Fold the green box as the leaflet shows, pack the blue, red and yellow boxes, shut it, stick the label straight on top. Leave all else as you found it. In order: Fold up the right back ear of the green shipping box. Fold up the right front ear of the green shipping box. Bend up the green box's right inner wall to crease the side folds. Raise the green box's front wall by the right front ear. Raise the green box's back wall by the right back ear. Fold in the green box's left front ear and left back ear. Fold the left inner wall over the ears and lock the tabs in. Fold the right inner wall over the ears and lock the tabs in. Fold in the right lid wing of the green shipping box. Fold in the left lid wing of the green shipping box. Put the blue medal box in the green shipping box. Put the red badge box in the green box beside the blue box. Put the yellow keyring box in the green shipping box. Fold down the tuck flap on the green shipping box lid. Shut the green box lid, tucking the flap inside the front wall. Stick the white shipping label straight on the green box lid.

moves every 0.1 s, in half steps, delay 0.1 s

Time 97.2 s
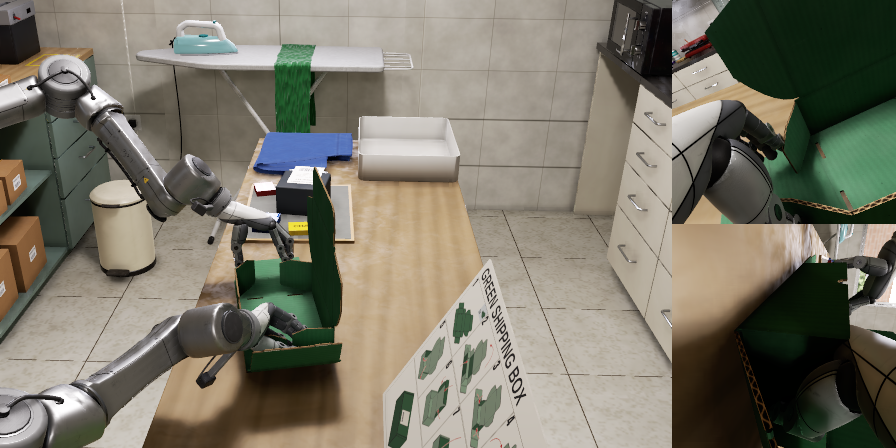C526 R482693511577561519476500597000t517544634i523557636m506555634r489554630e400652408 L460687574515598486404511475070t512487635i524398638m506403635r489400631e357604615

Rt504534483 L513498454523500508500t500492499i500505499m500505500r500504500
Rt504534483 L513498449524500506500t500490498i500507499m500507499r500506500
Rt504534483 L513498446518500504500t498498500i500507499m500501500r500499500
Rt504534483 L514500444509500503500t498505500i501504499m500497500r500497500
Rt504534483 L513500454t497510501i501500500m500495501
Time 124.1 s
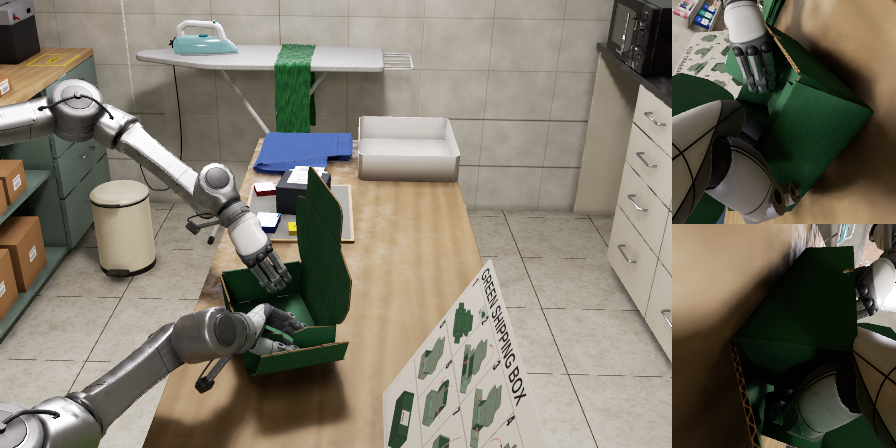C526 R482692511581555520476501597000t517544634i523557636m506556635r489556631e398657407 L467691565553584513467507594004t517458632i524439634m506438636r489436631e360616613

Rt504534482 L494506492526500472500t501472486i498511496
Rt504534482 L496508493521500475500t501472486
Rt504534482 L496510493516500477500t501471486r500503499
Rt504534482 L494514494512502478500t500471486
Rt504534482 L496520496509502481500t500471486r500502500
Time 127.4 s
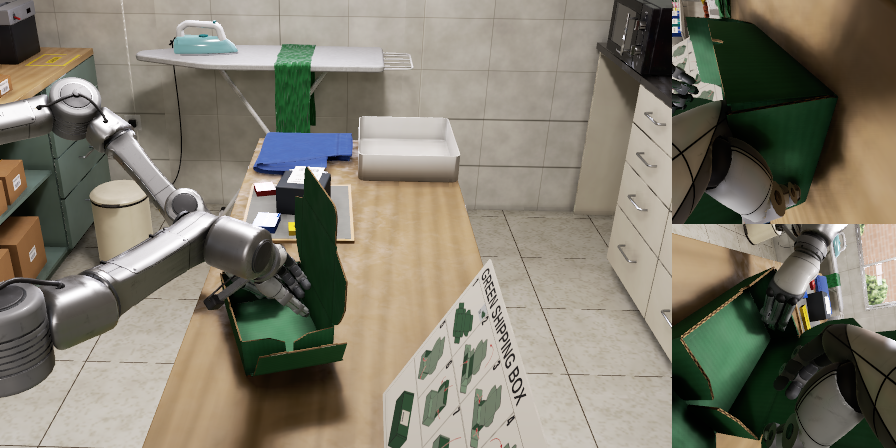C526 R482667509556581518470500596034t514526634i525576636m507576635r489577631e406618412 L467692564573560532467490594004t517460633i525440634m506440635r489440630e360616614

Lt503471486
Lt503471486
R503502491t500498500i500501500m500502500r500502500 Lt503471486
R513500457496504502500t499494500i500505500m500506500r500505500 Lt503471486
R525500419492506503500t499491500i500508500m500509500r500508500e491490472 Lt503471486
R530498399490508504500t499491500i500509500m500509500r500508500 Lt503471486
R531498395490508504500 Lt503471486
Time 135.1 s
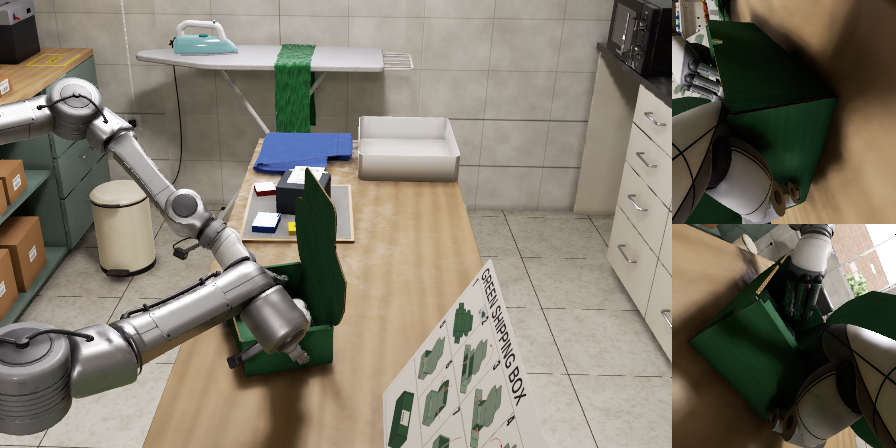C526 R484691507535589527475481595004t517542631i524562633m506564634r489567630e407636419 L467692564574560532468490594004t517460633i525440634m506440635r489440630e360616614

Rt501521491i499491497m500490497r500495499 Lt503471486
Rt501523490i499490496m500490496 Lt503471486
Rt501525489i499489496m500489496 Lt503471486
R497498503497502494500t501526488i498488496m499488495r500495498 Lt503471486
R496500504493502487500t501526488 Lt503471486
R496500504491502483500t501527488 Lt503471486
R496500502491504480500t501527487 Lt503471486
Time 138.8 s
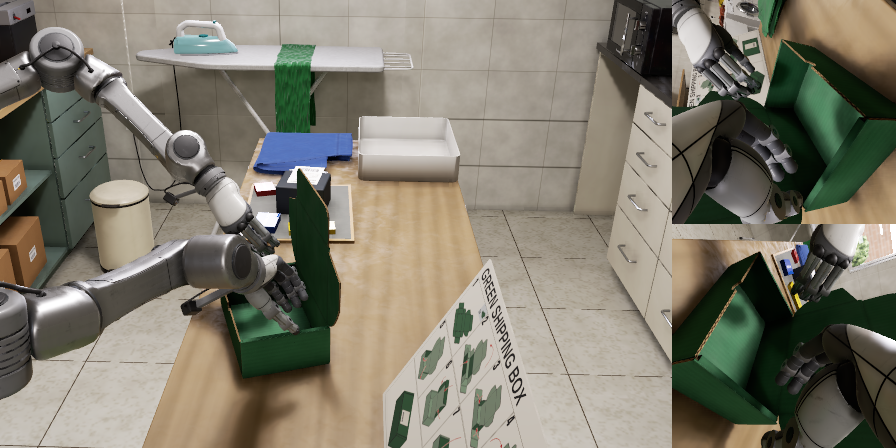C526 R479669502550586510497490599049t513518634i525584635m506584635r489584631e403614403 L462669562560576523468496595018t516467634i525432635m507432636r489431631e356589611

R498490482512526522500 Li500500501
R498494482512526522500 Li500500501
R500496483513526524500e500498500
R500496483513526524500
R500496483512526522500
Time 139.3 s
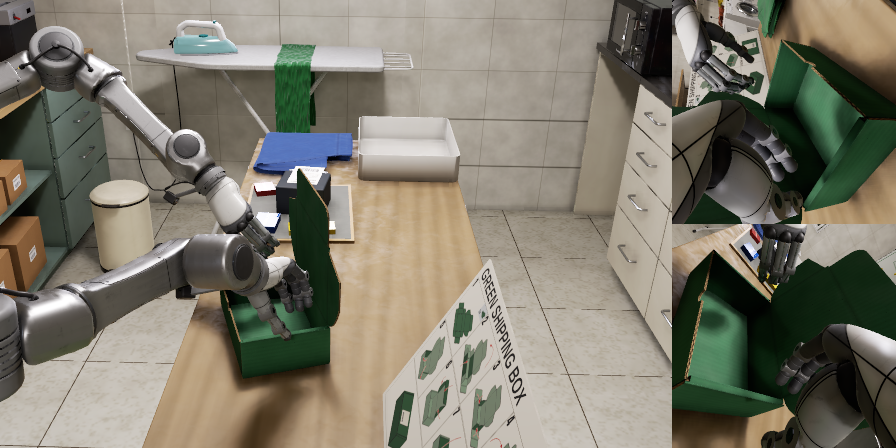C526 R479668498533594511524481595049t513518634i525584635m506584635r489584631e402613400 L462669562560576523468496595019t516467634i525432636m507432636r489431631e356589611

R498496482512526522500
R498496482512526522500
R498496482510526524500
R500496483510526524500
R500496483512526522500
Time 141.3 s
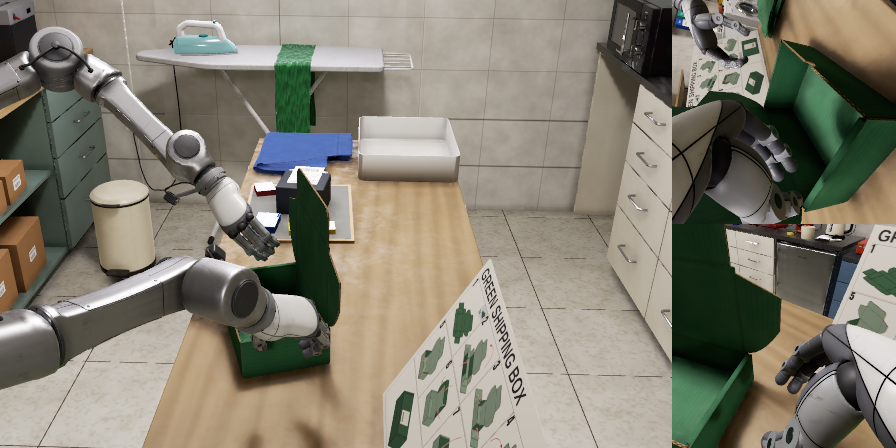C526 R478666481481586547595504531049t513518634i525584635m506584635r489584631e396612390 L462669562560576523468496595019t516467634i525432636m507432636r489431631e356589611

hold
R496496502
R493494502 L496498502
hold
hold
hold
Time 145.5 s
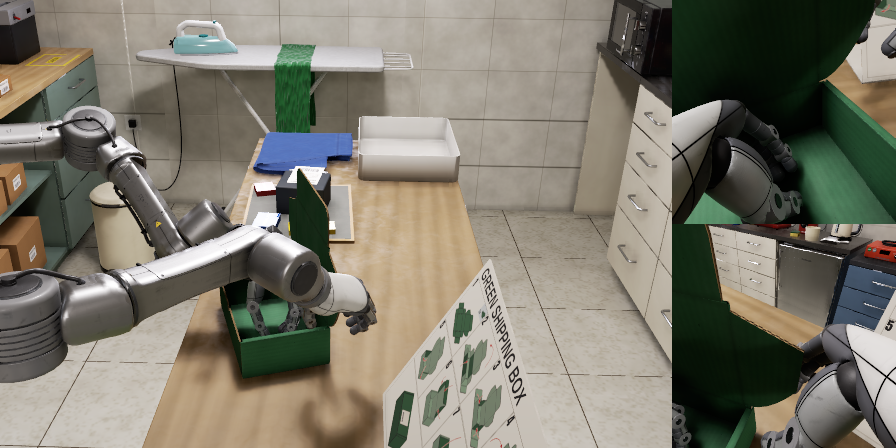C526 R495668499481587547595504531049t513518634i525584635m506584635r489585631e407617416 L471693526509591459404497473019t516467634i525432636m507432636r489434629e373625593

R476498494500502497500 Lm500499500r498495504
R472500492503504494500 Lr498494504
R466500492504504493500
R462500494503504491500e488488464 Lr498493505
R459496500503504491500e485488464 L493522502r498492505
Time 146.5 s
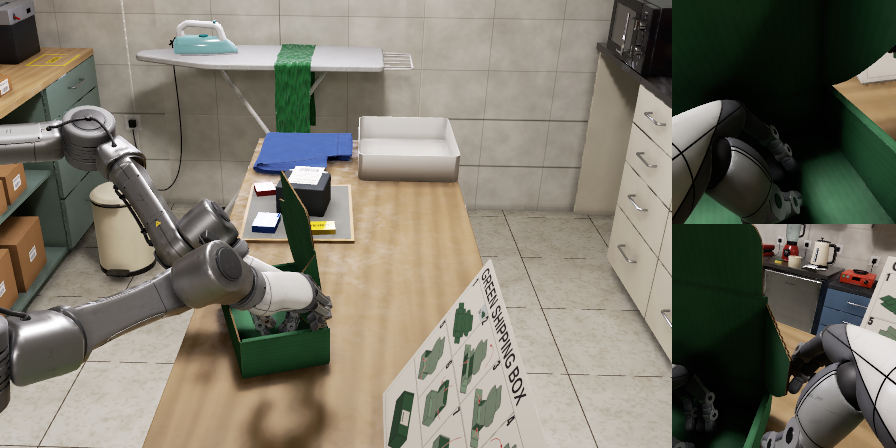C526 R478666500503587549597485520051t513518634i524586636m506584635r489585631e400618397 L471692526509591460404498473019t516467634i525432636m507431636r489434631e373624594

R476496540499512472500i500493499 Lr498487505
R487500546501512473500i501495499 Lr498486505
R497502550501510476500 Lr498486505
R504504551501510476500i501498500e512550542 Lr498485505
R511502546502510477500i501500501 Lr498484505
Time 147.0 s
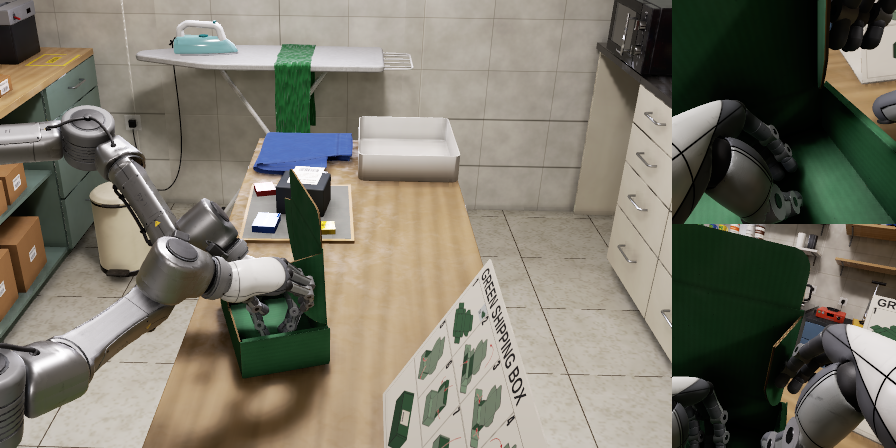C526 R476665510529583547592462510047t513518634i525579634m506584635r489585631e402632402 L470692526509591460404498473019t516467634i525432636m507431636r489434631e373625593

R515504542502508477500i501502501
R522506538504508479500i501503501 Lr498483505
R526508533502508480500i501504500
R528506529502506486500i501505500 Lr498483505
R526504522501504493500i500505500 Lr498482505
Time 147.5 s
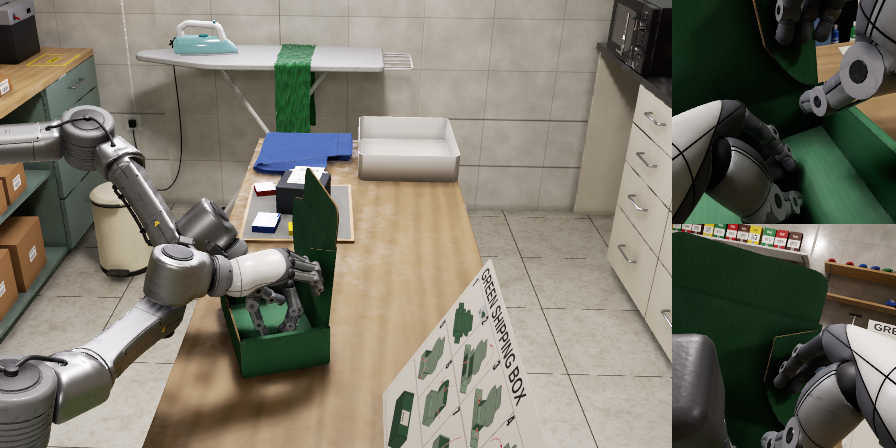C526 R482665519546576546584446503048t513518634i525580635m506584635r489585631e404643413 L470692526509591460404498473019t516467634i525432636m507431636r489433631e373625593

R524502515i500505501
R520500511i500505501 Lr498481505
R511500505 Lr498481505
R501500501i500504500 Lr498480505
R481498491500498503500e498488482
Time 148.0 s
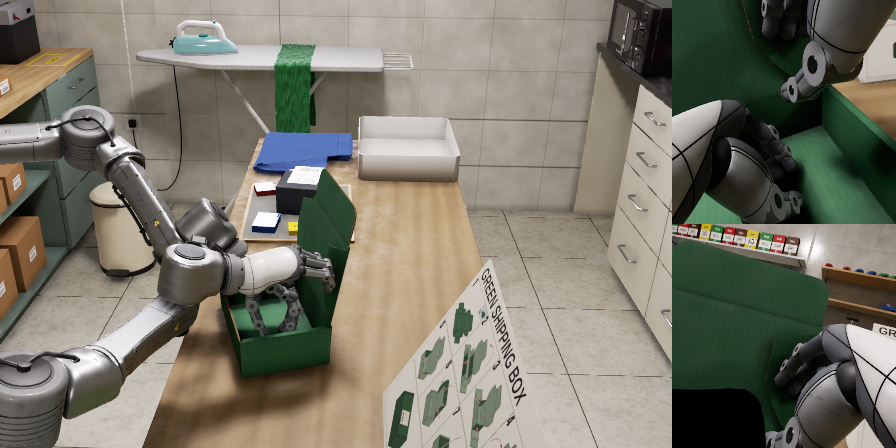C526 R485665521548575546584445502049t513518634i525583636m506583635r489585631e405644416 L470692526509591460404498473019t516467634i525432636m507431636r489433631e373625593

R460498478499496510500e495478462
R451496462496492518500e493460446 Lr497479505
R454498453495488528500
R468498453497488530500 Lr497479505
R481498457498490526500i500499500 Lr497479505
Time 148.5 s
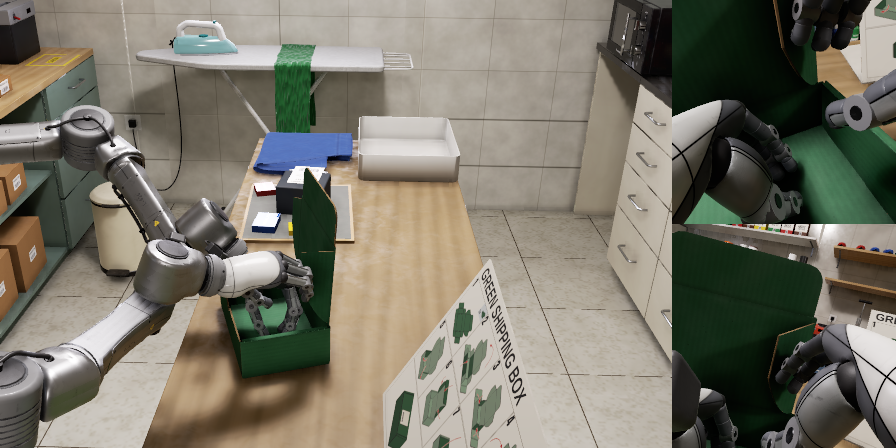C526 R474665512531582548591460509051t513518634i525586636m506584635r489585631e402634403 L470692525509591460404498473019t516467634i525432636m507431636r489432631e373625593

R489500459499490521500 Lr498478505
R492500459499490521500i500498500
R503504456498488523500i500498500
R517506453499488524500
R524504451501488525500e493434487 Lr497477505e500518497
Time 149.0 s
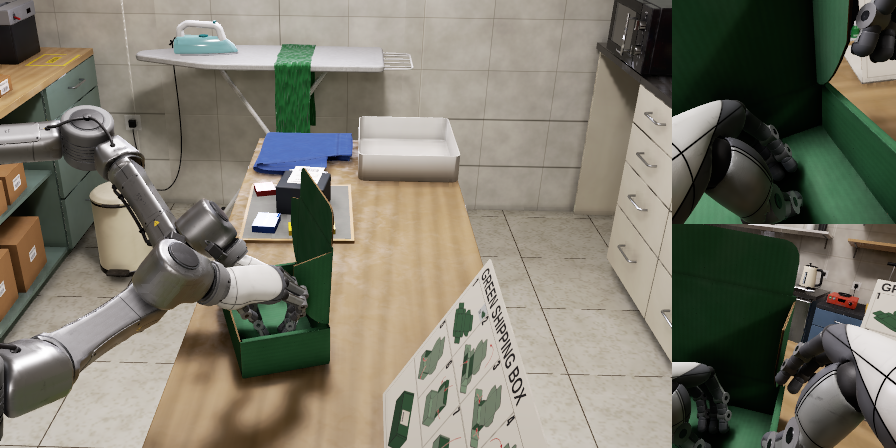C526 R472666500509586550596480519050t513518634i525584636m506584635r489585631e399623393 L470692525509591460404498473019t516467634i525432636m507431636r489432631e373625593

R524504454501488525500
R518500470500492517500
hold
Lr497476504
hold
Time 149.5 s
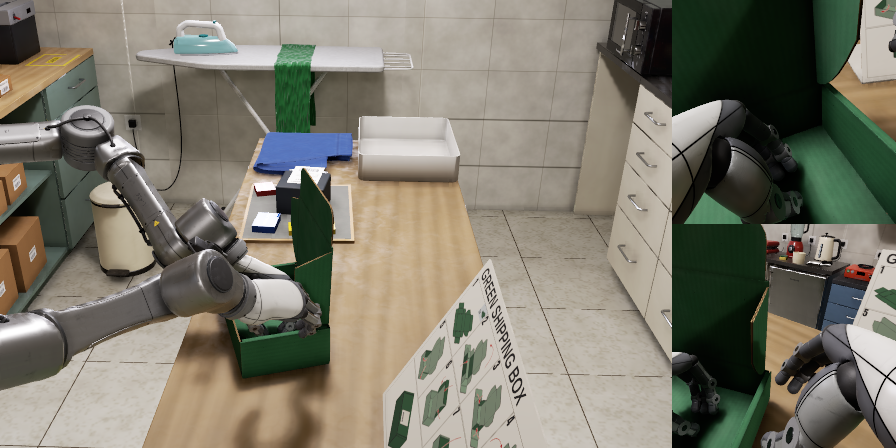C526 R475666493495586551597491525050t513518634i525584636m506584635r489585631e398613393 L470693525509591460404497473019t516467634i525432636m507431636r489431630e373625593

hold
Lr497476505
R501502501
R503504503 Lr498476505
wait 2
Lr498477505
hold
Rt500502500i500497500m500498500r500498500 L497520503t499503501i500497500m500498500r497474505
R501498501t501506500i500494500m500494500r500494500 L497504503t499506501i500494500m500494500r497470504
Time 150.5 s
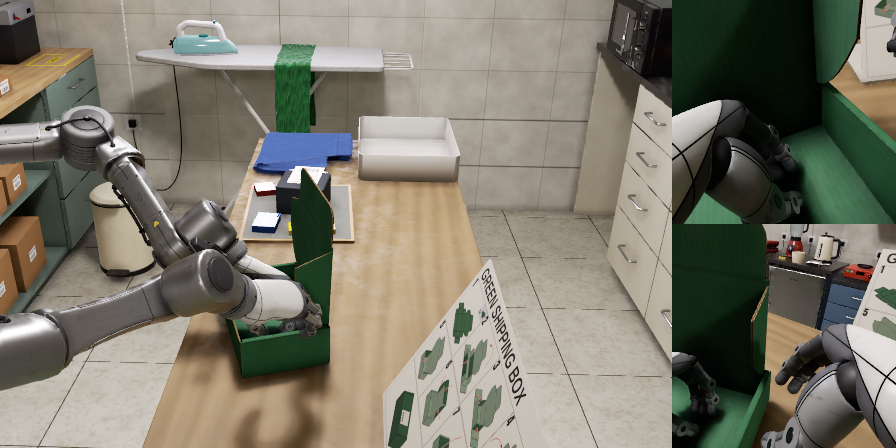C526 R475666493495586550597491524050t513518634i525584636m506584635r489585631e398613393 L470693525509591460404497473020t516467634i525432636m507431636r489431630e373625593

R494496500497498503500t501509500i500491500m500491500r500491500 L500488503t498509500i500491500m500491500r497465502
R477490492493492513500t502511500i500489500m500489500r500490500 L500476503t498511500i500489500m500489500r498466499
R453484497491490519500t502510500i500494500m500495500r500490500e500470506 L493458507t498510500i500490500m500491500r499479496e496470507
R437482531488494510500t500503500i500494500m500495500r500496500e505466518 L479428522t499506500r502508499e486448523
R434488570486498498500t500503500m500496500r500496500e518478542 L471410539r502519500e475438537
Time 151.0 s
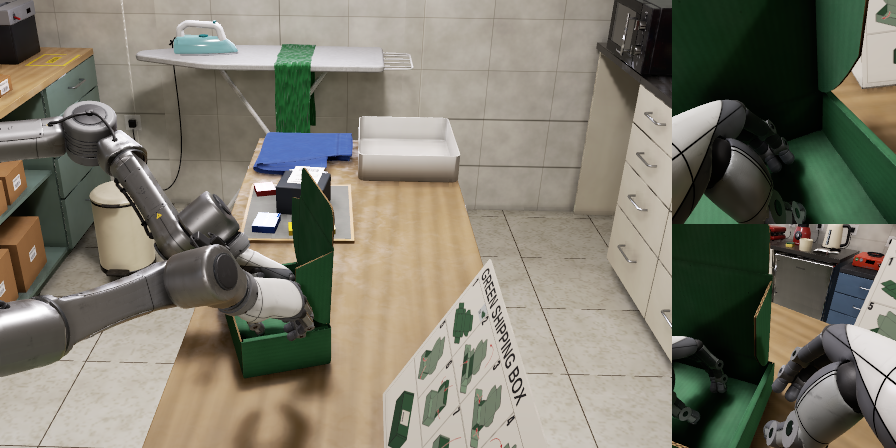C526 R470665493485587546596501529025t515531634i525572636m506572635r489571631e397607393 L470686527508591459404496473046t513480635i525418636m507418636r486391631e371617597

R454496597t500504499i500496499m500498499e531496566 L469406550r502521501e470438540
R477508605494498500500t500499500i500499500m500499500r500500501 L470420557r501512500e463444545
R491510605497498503500t500501500m500499500r500499500 L469450573496500502500e457466553
R496516603497498503500t500508498i499495499m500497500 L464476590494500500500e451488563
R498524600499498504500t500499500i500500499m501500500r500499500 L461490599493502499500e441494568
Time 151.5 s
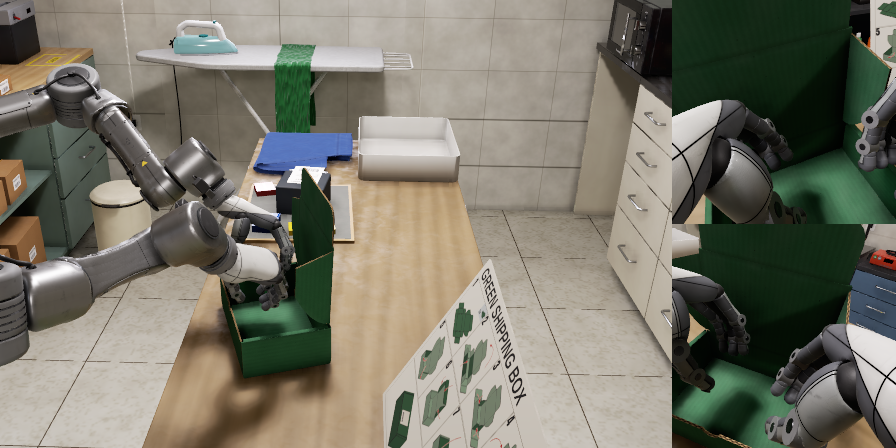C526 R462666518485591540595503530021t515532634i525569636m506569635r489570631e405607413 L462667542508590457404496473049t513482634i525416636m507417636r489415632e360606612

R505536593t500499500i500501500 L460494600493502499500e441496562
R513556576t499496501m500501500 L461496599493500499500e441498557
R518576559 L470498598493500499500e447498547
R515590536 L490500598496500499500e464496529
R509588520 L514500596
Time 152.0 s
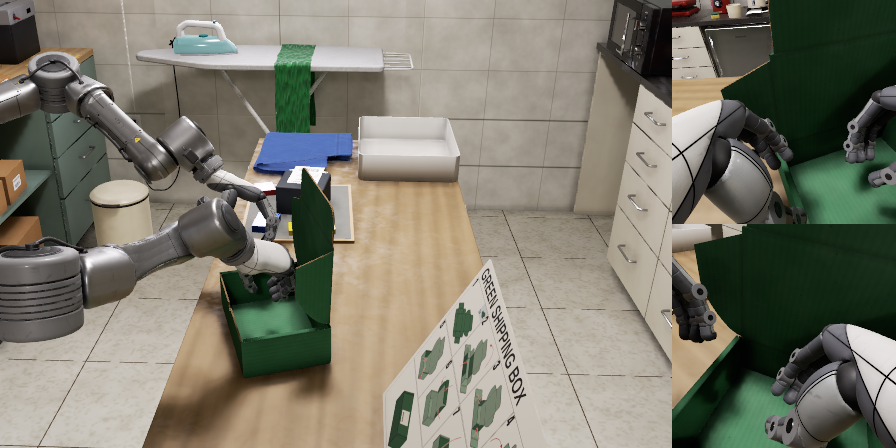C526 R465680539482591539595505531020t516532634i525569635m506569635r489569632e410618433 L454666569510587451404496474049t513482634i525416636m507417636r489415632e345604627

R503566506 L532502591500500500500
R500544497 L549502577
R500526494 L570504545
R498520496 L579506504
R498524496r499502501 L564508450
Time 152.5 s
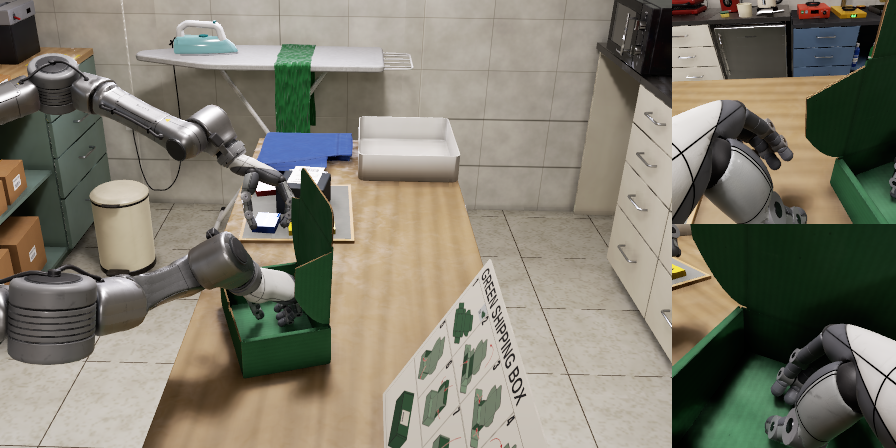C526 R467692541484591539595504531020t516532634i525569635m506569635r489567630e410627435 L467667588510586450404496474049t513482634i525416636m507417636r489415632e353608621

R496526496 L536504424e547502451
Rr499505503 L503500439
Rr498505503 L481498471
Rr498505503 L474500489
Rr498505504 L476502494501498499500
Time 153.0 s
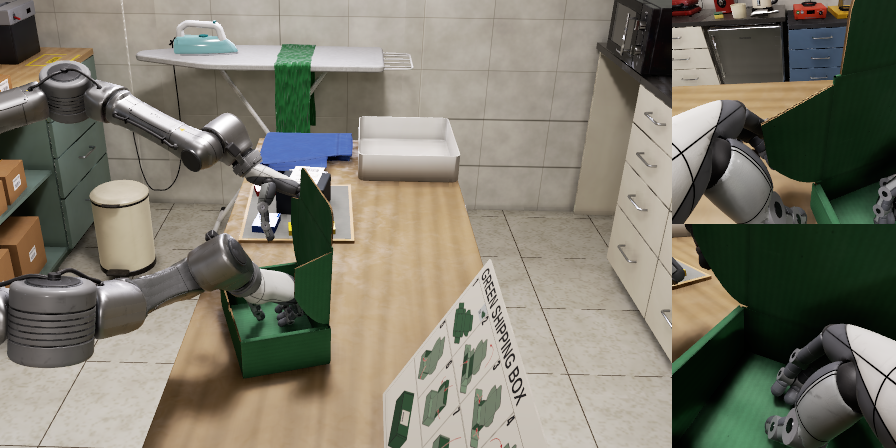C526 R467693541485591539595502531020t516532634i525569635m506569635r489566629e410627436 L471668576510587451404496473049t513482634i525416636m507417636r489415632e356607617

Rr498505504 L476502491501498496500
R496524493r498506504 L473500488500496494500
Rr498507505 L467500485501496493500e478496520
Rr498508505 L464500480503496491500i499502500
Rr498509505 L467496474503496491500i499504500
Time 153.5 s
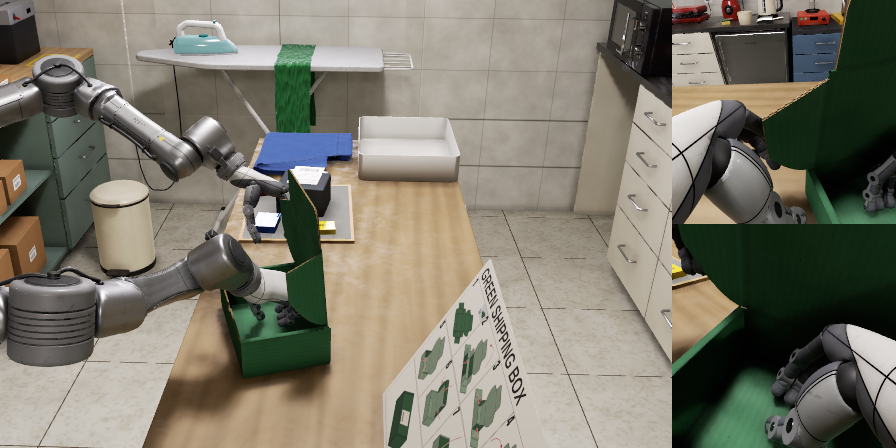C526 R467693542485591539595502531020t516532634i525569635m506569635r489566629e410627436 L464668574516587453405501470051t513482634i525412636m507417636r489415632e349606623

Rr497510506 L471492470504494490500i499507499
Rr497511506 L474488464507492487500i500508499
Rr497512506 L476488458510492484500i501509499
Rr498513505 L483492454512490481500i501509499
Rr498514505 L493494452515490478500
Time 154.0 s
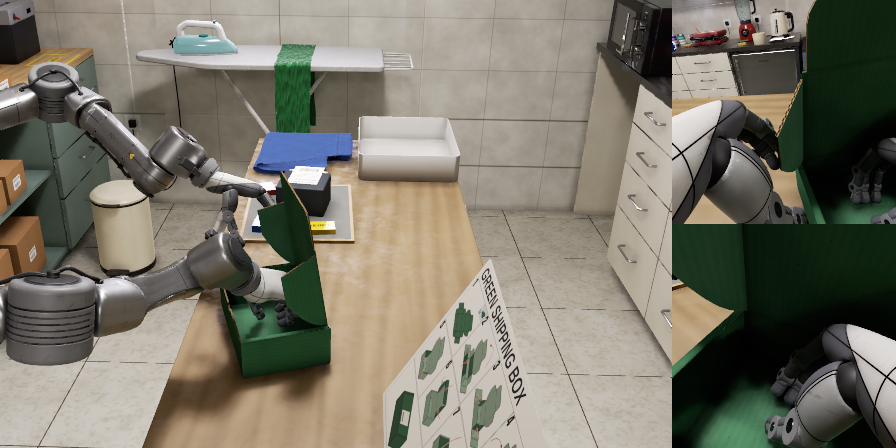C526 R467692542485591539595502531020t516532634i525569635m506569635r488566630e410627436 L457666567530587460408515463050t513482634i524415635m507417636r489415632e346614627

L507498452515488478500
Rr498515505 L519500454516488480500e539536471
L529502458515490481500e543532464
Rr497515505 L533502465514492480500i501501500e541534462
Rr497516505 L536504471511492480500i501499500e534538464
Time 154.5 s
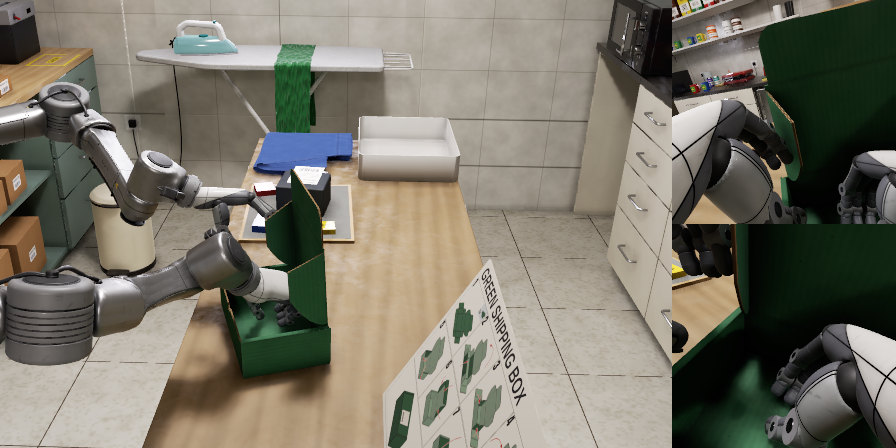C526 R467692541485591539595502531020t516532634i525569635m506569635r489567630e410627436 L461665557550583476417537457047t513482634i524421635m507417636r489415632e354623620

Rr497516505 L538504475509492481500i501498501e537534461
Rr497517505 L538508481509492481500i501496501e533532462
L539508488510492484500i501496501e529530464
Rr497518506 L538504495505494489500i501496501
L532504498503498494500i501495500
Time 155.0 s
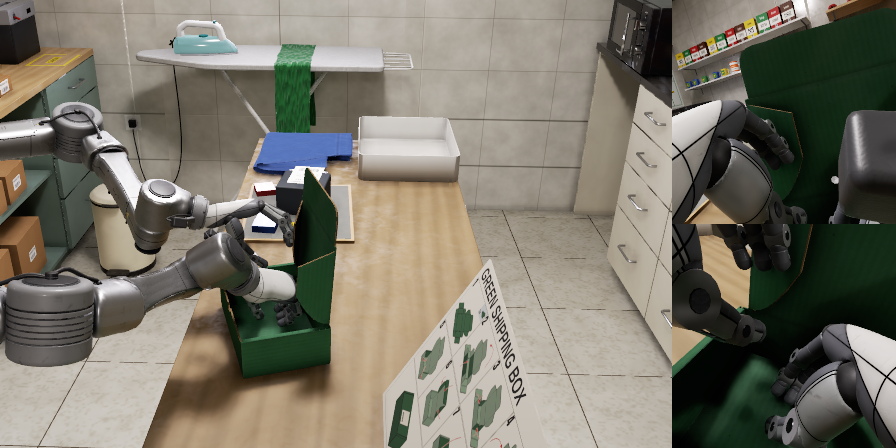C526 R467692541485591539595502531020t516532634i525569635m506569635r489567630e410627436 L471665552564576487428553455047t513482634i525420635m507417636r489415632e361630611

Rr497519506 L526502502
L518500504i500496500
Rr497519505 L511500503i500496500m500499500
Rr497520505 L497500497499500501500
L470498494497502506500i500497500m500498500
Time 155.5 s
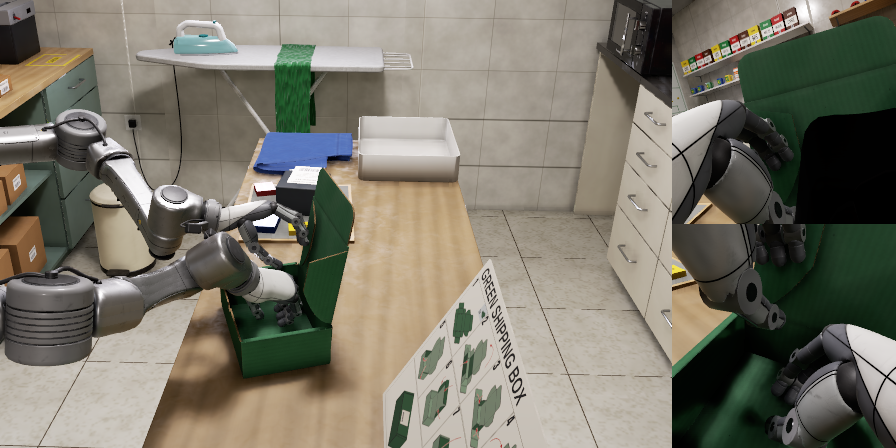C526 R467692541485591539595502531020t516532634i525569635m506569635r489567631e410627436 L476666553565575488429555455048t513482634i525417635m507417635r489415632e363631610

Rr497521505 L448498494495506511500e481478529
L438496504491510519500e469460542
L440498514487512526500i499499501m500501500e462458546
Rr497522505 L451498522487512526500m500501500
L461500526488510522500i499501500
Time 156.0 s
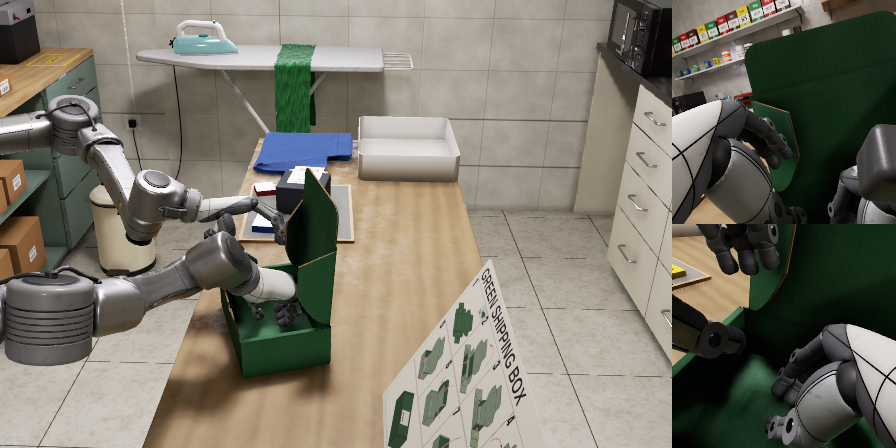C526 R466692541485591539595502531020t516532634i525569635m506569635r489568631e410627436 L461665554553582477419540457050t513482634i525414636m507416635r489415632e354623620

L468500528489510517500
Rr497522505 L471502530489510517500i500502500
Rr497523505 L481504540488510519500
L490504548485512522500
L493506554485512522500e474456516
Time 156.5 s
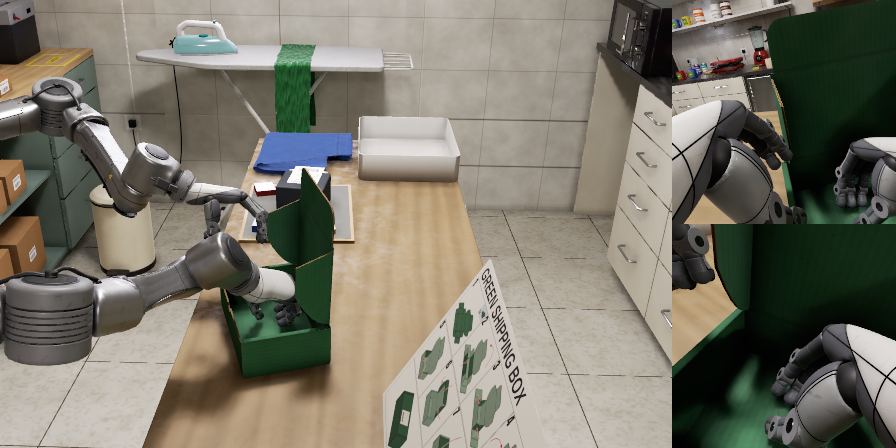C526 R466692541485591539595502531020t516532634i525569635m506569635r489568631e410627436 L453666562536586464410521462049t513482634i524416636m507417635r489415632e344616629

Rr497524505 L494504547488512519500e479456510
L498502528493506510500e487470505
Le497490500
hold
Rr497525505 L503500497500500500500
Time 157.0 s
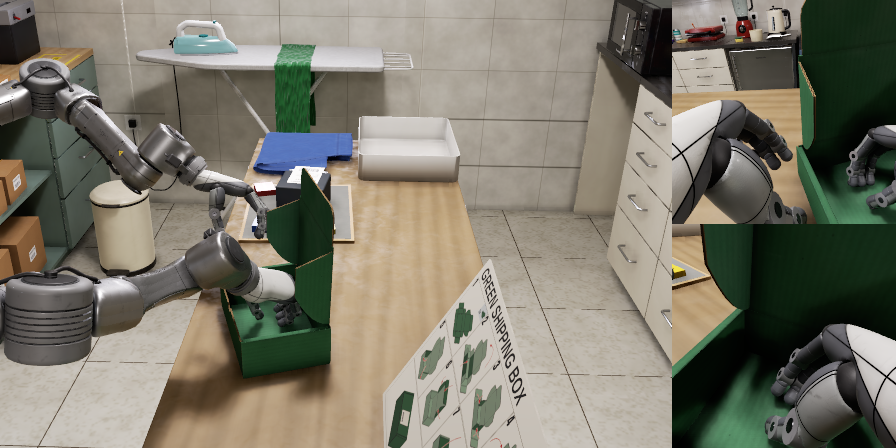C526 R466692541485591538595502531020t516532634i525569635m506569635r489568631e410627436 L451666570524586455406509466049t513482634i524416636m507417635r489415632e341610631

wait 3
Rr497526504
L504502498
L506504497
hold
hold
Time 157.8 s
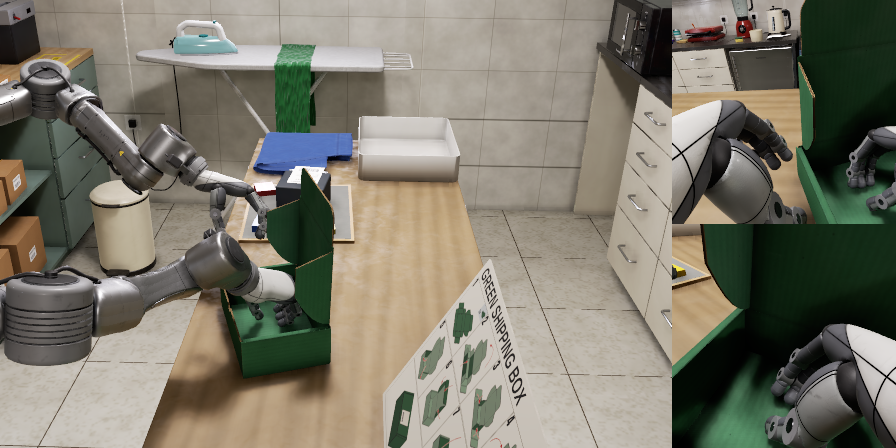C526 R466693541485591538595502531020t516532634i525569635m506569635r489569630e410627436 L452667570524586455406509466049t513482634i524416636m507417635r489415632e341610630

hold
R503504500500500503500r497525505 L466496490
R503480503500500500500 L433492480
R502456504e502472504 L444492486
R493434499503500500500r500500501e501456493
R474422481r502486499
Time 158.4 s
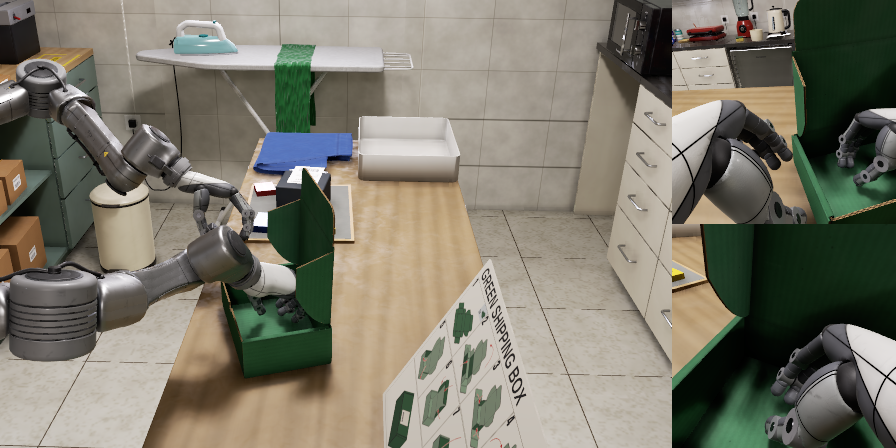C526 R467686542486591538595502530020t516532634i525569635m506569635r486593635e410621435 L443666568525586455406509466049t513482634i524416636m507417635r489415632e335610634

R454426464r503482498
R448424459r502484497
R442430459r501489497 L497498497
R430448466e489462451
R414470471e489474456
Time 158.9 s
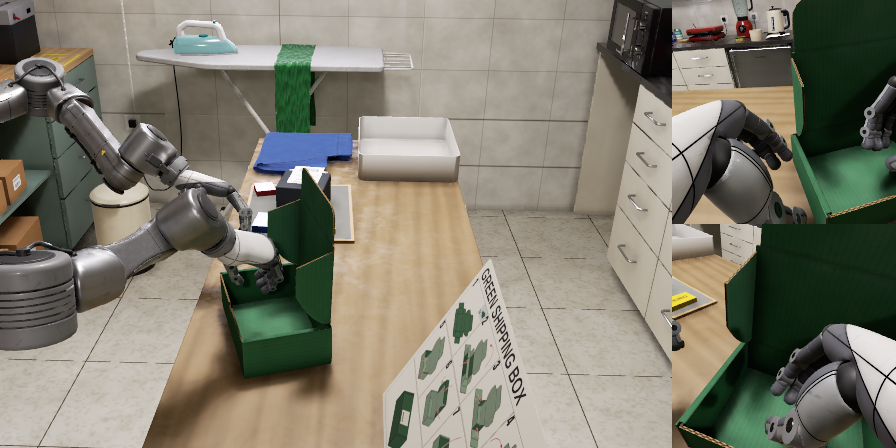C526 R455668534487591539595501530020t516532634i525569635m506569635r489570632e408610421 L443665568524586455406509466049t513482634i524416636m507417635r489415632e335610634

R409480474e489482459
R406482474
R405480476
R405480476
R407482475e491486475
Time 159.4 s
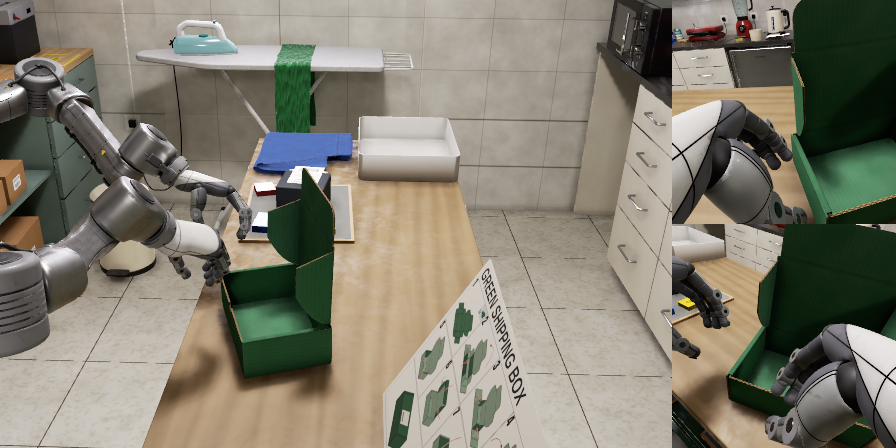C526 R431662528487591539595501530020t516532634i525569635m506569635r489569632e405606410 L443665568524586455406509466049t513482634i524416636m507417635r489415632e335610634

R412484477e491482483
R443488484e496490490
hold
hold
hold
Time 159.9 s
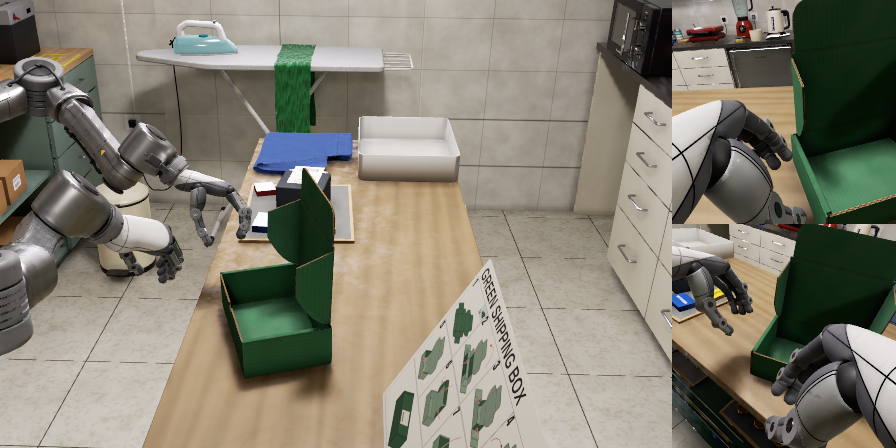C526 R417659524486591539595502530020t516532634i525569635m506569635r489569632e403604408 L443665568524586455406509466049t513482634i524416636m507417635r489415632e335610634

hold
hold
R494498497 L496496499
R494498494 L494496497
L494496497
